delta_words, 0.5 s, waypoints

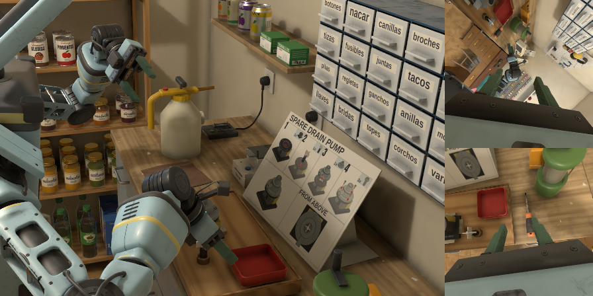R 28 692 992, 56 81 19, 40 -6 -91, 52. L -183 461 1355, 53 38 -76, 54 -84 -4, 66. Base. Camera 877, 1 42 91, 100 -3 0

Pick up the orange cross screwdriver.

R right 38 down 100 near 18 tipnear 4 cw 5 tipleft 3 L right 20 down 15 near 35 tipaway 22 cw 12 tipright 16 B500500500
